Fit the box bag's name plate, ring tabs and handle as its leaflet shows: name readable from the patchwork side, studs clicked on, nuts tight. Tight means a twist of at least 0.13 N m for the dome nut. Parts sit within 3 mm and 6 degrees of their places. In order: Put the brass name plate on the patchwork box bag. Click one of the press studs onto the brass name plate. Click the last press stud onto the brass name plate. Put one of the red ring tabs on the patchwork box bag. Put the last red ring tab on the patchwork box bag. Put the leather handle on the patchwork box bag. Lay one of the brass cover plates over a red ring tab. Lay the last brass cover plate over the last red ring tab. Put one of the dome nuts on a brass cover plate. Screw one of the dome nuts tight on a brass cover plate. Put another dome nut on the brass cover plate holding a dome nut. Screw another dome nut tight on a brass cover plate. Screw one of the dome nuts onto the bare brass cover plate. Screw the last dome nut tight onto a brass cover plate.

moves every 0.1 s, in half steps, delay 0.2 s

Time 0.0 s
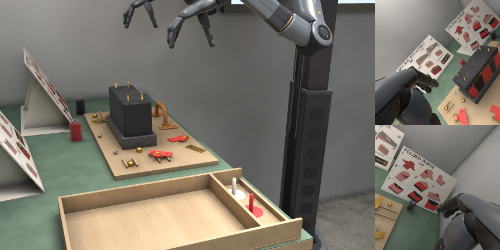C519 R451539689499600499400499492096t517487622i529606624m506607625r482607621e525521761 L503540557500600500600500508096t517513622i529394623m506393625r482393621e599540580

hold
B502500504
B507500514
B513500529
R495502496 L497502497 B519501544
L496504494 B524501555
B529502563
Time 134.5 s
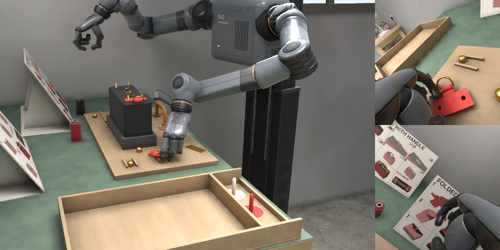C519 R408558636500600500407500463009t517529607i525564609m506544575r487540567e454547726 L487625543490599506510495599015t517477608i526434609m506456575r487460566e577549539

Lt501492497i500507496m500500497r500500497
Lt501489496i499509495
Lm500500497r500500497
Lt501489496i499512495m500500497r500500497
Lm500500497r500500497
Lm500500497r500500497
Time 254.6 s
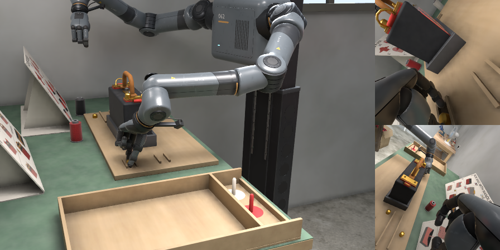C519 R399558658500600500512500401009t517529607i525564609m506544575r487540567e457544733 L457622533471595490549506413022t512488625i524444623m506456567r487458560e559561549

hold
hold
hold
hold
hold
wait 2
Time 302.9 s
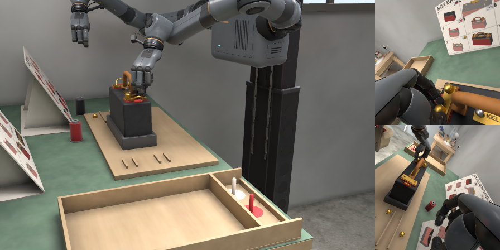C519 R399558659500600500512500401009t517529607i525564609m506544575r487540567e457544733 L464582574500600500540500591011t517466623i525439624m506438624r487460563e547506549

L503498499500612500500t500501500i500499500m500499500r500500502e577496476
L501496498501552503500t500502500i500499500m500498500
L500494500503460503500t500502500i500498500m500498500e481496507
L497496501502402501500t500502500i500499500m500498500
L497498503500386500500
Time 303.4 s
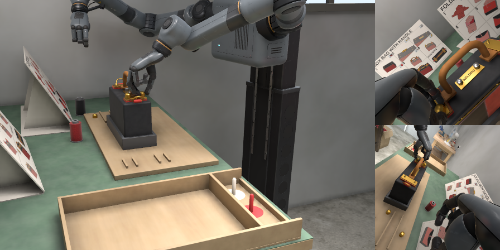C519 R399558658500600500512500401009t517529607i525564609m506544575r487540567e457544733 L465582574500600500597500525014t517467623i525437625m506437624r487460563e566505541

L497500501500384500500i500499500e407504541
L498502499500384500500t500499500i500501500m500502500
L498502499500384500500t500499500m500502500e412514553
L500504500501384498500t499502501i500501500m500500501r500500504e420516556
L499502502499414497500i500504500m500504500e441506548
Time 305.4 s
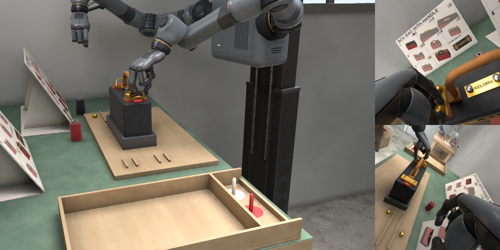C519 R399558658500600500512500401009t517529607i525564609m506544575r487540567e457544733 L465582574500600500583500556010t517466622i525439624m506439624r487459558e559505543

hold
hold
hold
L499500497
hold
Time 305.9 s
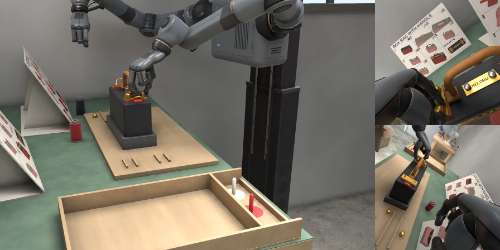C519 R399558659500600500512500401009t517529607i525564609m506544575r487540567e457544733 L465582574500600500585500553010t517466622i525439624m506439624r487458557e560505543

hold
L499500497500508500500m500508496r500499499
L501500498501548498500t501492498i500504499m500504499r500499500e529492494
L502500496500574500500t500499500i500499500m500499500r500501500
L501498498501514503500t500501500r500501501
L500498500502432501500t500501500i500498500m500498500e462500511
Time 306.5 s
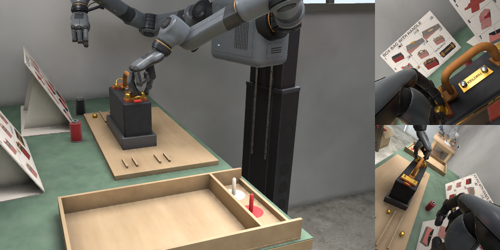C519 R399558659500600500512500401009t517529607i525564609m506544575r487540567e457544733 L464582574501600500595499532011t517467623i525439625m506439625r486457556e563504542

L497498501500394500500t500502500i500499500m500497500
L497498503500386500500t500502500i500499500e411500536
L497500503500384500500
L499500502500386500500t500499499i500501500m500501500e408508553
L500504500501386498500i500501500m500501500r500500501
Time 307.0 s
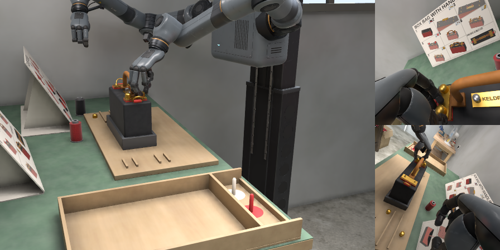C519 R399558659500600500512500401009t517529607i525564609m506544575r487540567e457544733 L464582574499600501552499586017t517470623i525436625m506436625r487458557e553504546

L500504500499394497500t500499501i500503500m500503500r500502510
L501504503499434497500t500500501m500501500r500502509e456514533
Lt501490498i500506498m500505498r500501505
L502500501500496500500t502479492i499512496m500511495r500499498
Lt503473488i499515494m500514493r500500497
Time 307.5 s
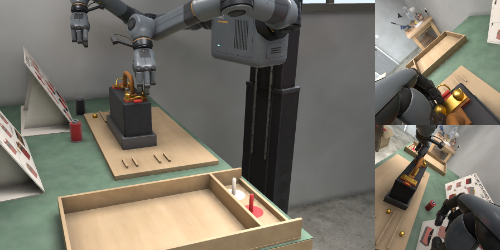C519 R398559659500600500512500401009t517529607i525564609m506544575r487540567e457544733 L464582574499600500471500596015t517469623i525438625m506437625r487460565e534509558

Lt503476490m500512495r500500497
L502498501500508500500t503475490i499515495m500512495r500500497
L503498499500548500500
L503498499500592500500t502476490i499514495r500500497
L503498499500610500500t503478491i499512495m500511495r500499497e575478451
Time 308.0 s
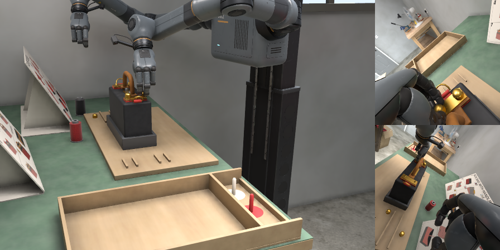C519 R398559659500600500512500401009t517529607i525564609m506544575r487540567e457544733 L464582574500600500478500598010t517466622i525440624m506439624r487460561e534508558

L503498499500614500500t502481493i499511496m500510496
L503498499500616500500t502482494i499510497m500508497r500499498e591490454
L503498499500614500500t501487496i499507498m500506498
L503498497500614500500t500495499i500503499m500502499r500500501e587498469
L503498497502600501500t500501500i500500499m500500499
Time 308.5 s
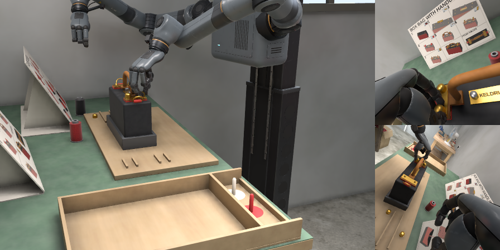C519 R399558659500600500512500401009t517529607i525564609m506544575r487540567e457544733 L464582574501600500574499568010t517466623i525440625m506440624r487458557e553505546

L501496498501518503500i500499500m500499500
L498496499501432503500t500502500i500499500m500499500e462500511
L497496501502394501500t500502500i500499500m500497500
L497498503500386500500t500503500i500499500m500497500e411498536
L497500501500384500500i500499499
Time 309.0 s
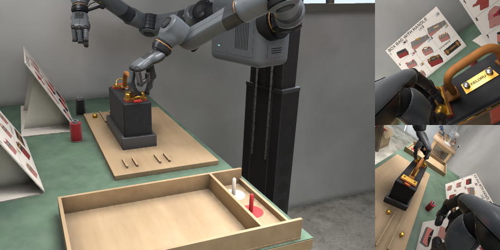C519 R399558658500600500512500401009t517529607i525564609m506544575r487540567e457544733 L465582574500600501584500555015t517469623i525437625m506438624r487458559e562504542

L498500499500384500500t500500499i500500499m500501500r500501501e409510551
L500504500501384498500t500499500m500501500r500501504
L499504502499392497500t500499501i500501501m500502501r500501508e426524552
L501504503499434497500t500498501i500502501m500504501
Lt500497500i500503500m500504500
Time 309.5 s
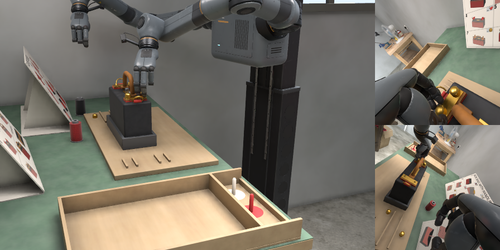C519 R399558659500600500512500401009t517529607i525564609m506544575r487540567e457544733 L464582574499600501490499599017t517470623i525436624m506437624r487460561e539507554

L502500501500496500500t500499500i500501500m500501500
Lt501494498i500503499m500503498r500500499
Lt501487496i500506498m500506497r500500497
L500500500500508500500t501490497i500505498m500504498
L500498500500548500500t501490497i500506498m500504498r500500497
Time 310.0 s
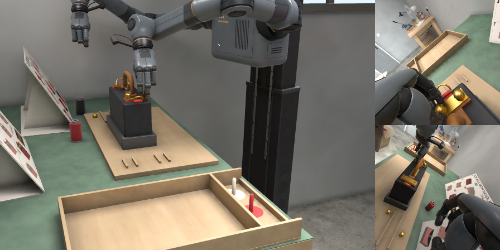C519 R399558658500600500512500401009t517529607i525564609m506544575r487540567e457544733 L464582574499600500471500596013t517468623i525438625m506439624r487460566e534509558

L501498498500590500500t501488496i499507498m500506498r500500497e555476461
L503498499500610500500t502484495i499509497m500507497
L503498499500614500500t502481493i499510496m500508496r500500497e587484449
L503498499500614500500t502479492i499511496m500509496r500500497
L503496499499606502500t503477491i499512496m500509496e588496461
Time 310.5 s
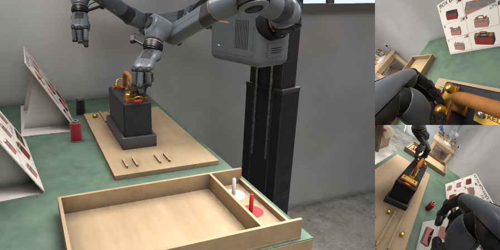C519 R399558659500600500512500401009t517529607i525564609m506544575r487540567e457544733 L464583574500600500548499588010t517467623i525439624m506441624r487460561e548505548

L501496498499566502500r500499497
L500496500499524502500t502478492
Lt502480492i499512496
Lt501484494i499510497m500507497r500499499
Lt501489496i499507497m500504498
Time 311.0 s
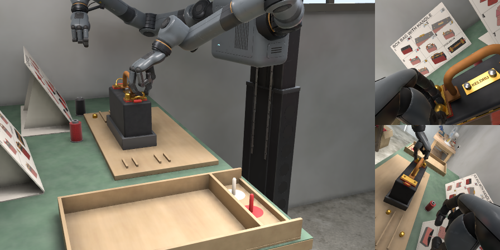C519 R399558659500600500512500401009t517529607i525564609m506544575r487540567e457544733 L465583574500600499585500552009t517466623i525439624m506441624r487459557e560505543

Lt501490497i500507498r500499499
Lt501490497i500506498
L499496502
Lt501488496
Li499507498
Lt501487496
Lm500505498
L502496501500526500500t501493498i500504499m500503499
L502498501501572498500t500501500i500500499m500501500
L502496501500552500500i500499500m500499500
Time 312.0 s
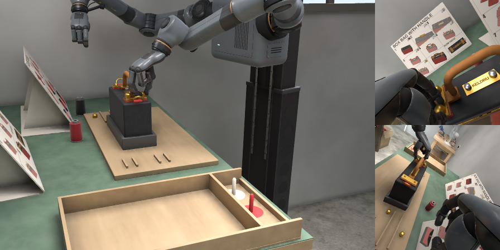C519 R399558658500600500512500401009t517529607i525564609m506544575r487540567e457544733 L464582574500600500585500553010t517467623i525439624m506440624r486458556e560505543

L502494501501468503500t500501500i500498500m500498500e483494508
L499496502502406501500t500502500i500498500m500497500
L497498503500388500500i500498500
L497500501500384500500m500498500r500500501e407502541
L500502500500382500500m500498500r500501503
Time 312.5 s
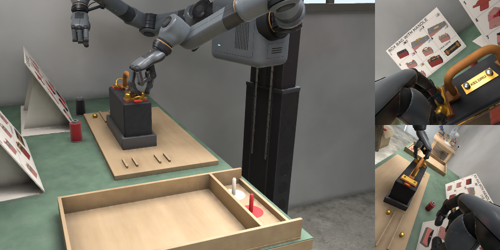C519 R399558658500600500512500401009t517529607i525564609m506544575r487540567e457544733 L465581574500600501583500555015t516469623i525436624m506438624r486458556e560504543

L501504498499384497500t500499500i500501500m500500499e409512555
L501504498499384497500r500501503
L501502503498410499500t500497500i500504500m500504500r500501508
L501502503498456499500t500497501i500504500
Li500499500m500499501r500501506
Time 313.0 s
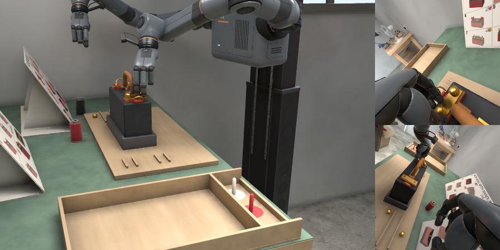C519 R399558659500600500512500401009t517529607i525564609m506544575r487540567e457544733 L464582574499600501490499599017t517470623i525436624m506436624r487459559e537507555

Lt501500500i500502500m500501500
Lt501490496i500506498m500505497r500500499
Lt501488496i499508498m500507497r500500497
L500500500501526498500t500492497i500506498m500504498
L503500499500572500500t501489496i499508497m500505498r500500497e542478471
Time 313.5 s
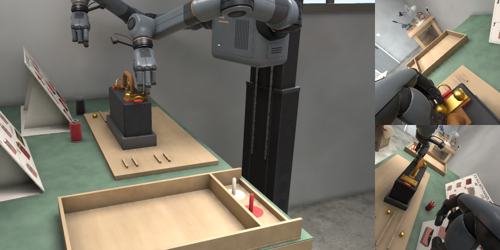C519 R399558659500600500512500401009t517529607i525564609m506544575r487540567e457544733 L464582574499600500471500596013t517467623i525437625m506438624r487460566e534509558

L503500499499604502500t502486495i499509497m500507498r500500497
L503498499500614500500t503482494i499510497m500508497
L503500499500614500500t503478491i499512496m500510496r500500497e588488452
L501500498500614500500t503475490i499514495m500511495r500500497
L501500498500614500500t501487496i499507498m500505498r500500499e589500464
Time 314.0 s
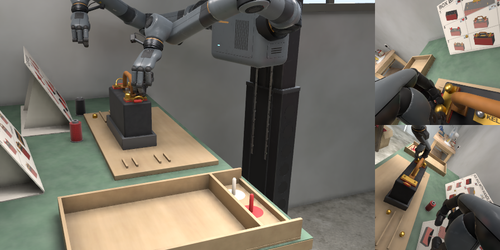C519 R399558659500600500512500401009t517529607i525564609m506544575r487540567e457544733 L464582574500600501538499592010t517466622i525438624m506439624r487460562e546506549

L503502499500614500500t500501500i500499500m500501500r500500502
L501500498499562502500t501502500m500499500
L498500499501468503500t500503500i500498500m500499500e484496506
L497498501502406501500t500503500i500498500m500498500
L497498503502386501500
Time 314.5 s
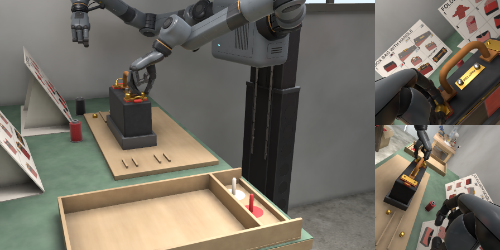C519 R399558658500600500512500401009t517529607i525564609m506544575r487540567e457544733 L465582574500600500597500524012t517466622i525437625m506438624r487460561e566505541

L497500501500384500500t500501500e407502541
L498500499500384500500
L498500499500382500500t500498500i500502499m500502499e409512555
L500504500499382497500t500499501i500502500m500501500r500500501
L499502502499410497500t500498501i500504500m500504500r500500505
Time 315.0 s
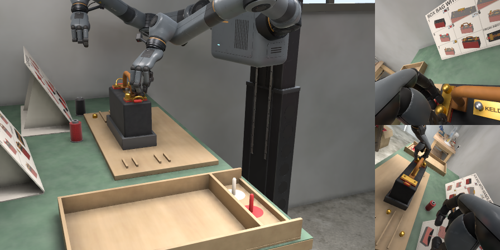C519 R399558659500600500512500401009t517529607i525564609m506544575r487540567e457544733 L464582574499600501533499594017t517469622i525435625m506436624r487460562e546505550

L501502503498458499500t500503501
Lt501497499i500502499m500502499
Lt502485495i499507498m500507497r500500499
Lt503474489i499512495m500511494r500500497
Lt502481494i499509497m500507497
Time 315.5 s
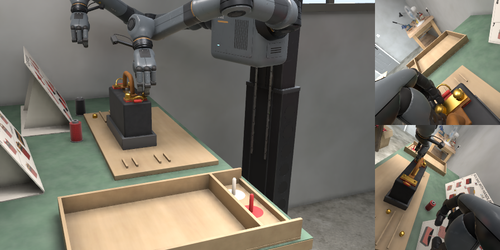C519 R398559659500600500512500401009t517529607i525564609m506544575r487540567e457544733 L464582574499600500471500596014t517469623i525437625m506439625r487460566e534509558

L500498500500524500500t502483494r500500497
L501498498500570500500i499510497m500507497r500500497e543480469
L501498498500604500500t502485495
L503498499500614500500t502484494r500500497e580480450
L503500499500614500500t502482493i499511496m500509496
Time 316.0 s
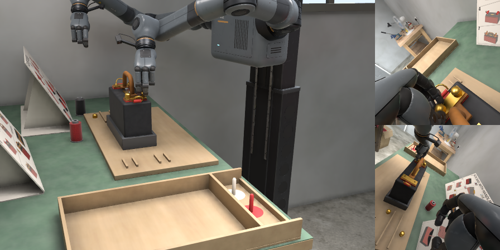C519 R398559659500600500512500401009t517529607i525564609m506544575r487540567e457544733 L464582574500600500496500600010t517465622i525437624m506439624r487460562e538507555

L501498498500614500500t502480492i499512496r500499497e592494456
L501500498500614500500t501489497i500506498m500505498r500500499
L500500500499616502500t501500500i500499500m500499500r500500502e577496476
L500498500501564503500t500501500
L497496501501470503500t500502500i500498500m500498500
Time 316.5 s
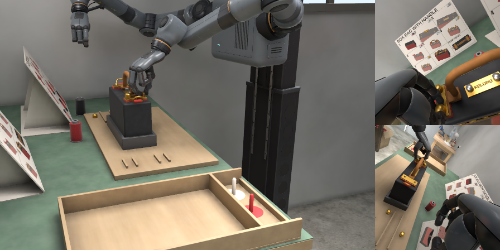C519 R399558658500600500512500401009t517529607i525564609m506544575r487540567e457544733 L465582574501600500586499551010t517465622i525438624m506440624r487459558e561505543

L497496503502406501500t499500500i500501500m500500499e441504519
L497500503502386501500t499500500i500500499m500499500
L497500501499410502500t500502501i500504500m500498501r500500506
L500502500498456499500
hold
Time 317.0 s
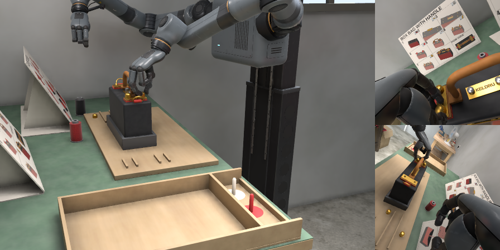C519 R398559659500600500512500401009t517529607i525564609m506544575r487540567e457544733 L464582575500600501564500577015t517468623i525436624m506437624r487460561e552505546

Lt500495499i500501500m500502500r500500501
Lt502483495i500506498m500508497r500500498
Lt503473489i499512495m500513494r500500497
Lt502480492i499510496m500509496r500500497
Lt502483494r500500497
